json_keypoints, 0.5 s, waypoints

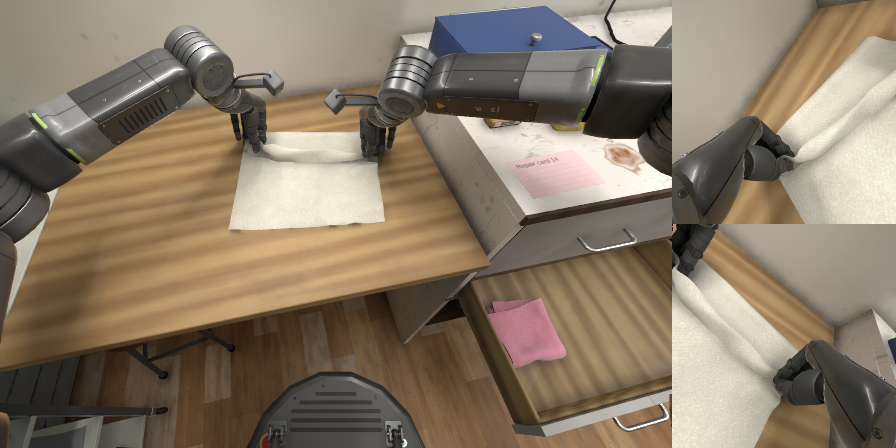R 614 -71 825, -9 -2 -100, 98 17 -9, 0, tips 16 46 123, 22 51 126, 2 50 126, -12 47 121, -28 49 109. L 636 169 827, -17 3 -98, -97 17 17, 0, tips 13 -40 125, 22 -51 126, 2 -50 126, -13 -47 122, -28 -49 109. Base. Head 0 48. Camera 147 1 1260, 55 0 -84, 0 -100 0
{"right": {"points": [624.6, -69.2, 944.1, 603.8, -72.9, 825.6, 623.4, -69.6, 823.7], "thumb": [15.6, 46.2, 122.8], "index": [22.4, 50.7, 125.8], "middle": [2.3, 50.1, 126.2], "ring": [-12.4, 47.3, 121.1], "little": [-28.0, 49.0, 109.5]}, "left": {"points": [656.2, 165.8, 945.1, 625.9, 170.8, 828.7, 645.3, 167.5, 825.2], "thumb": [13.3, -39.6, 125.3], "index": [21.9, -51.3, 126.0], "middle": [2.0, -50.1, 125.8], "ring": [-12.7, -47.3, 121.8], "little": [-27.8, -48.8, 109.4]}, "base": [0.0, 0.0, 0.000], "head": [0.000, 0.838]}

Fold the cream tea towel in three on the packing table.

{"right": {"points": [617.7, -70.3, 940.6, 603.5, -72.7, 821.1, 623.2, -69.4, 820.3], "thumb": [21.4, 83.8, 96.8], "index": [18.2, 24.5, 111.9], "middle": [5.6, 35.3, 117.8], "little": [-27.9, 48.9, 109.5]}, "left": {"points": [642.9, 167.8, 941.4, 624.8, 170.6, 822.3, 644.4, 167.2, 821.0], "thumb": [21.8, -86.8, 95.3], "index": [17.6, -23.6, 111.0], "middle": [5.6, -36.4, 117.3], "ring": [-12.6, -47.3, 121.8]}, "base": [-0.1, -0.1, 0.000]}
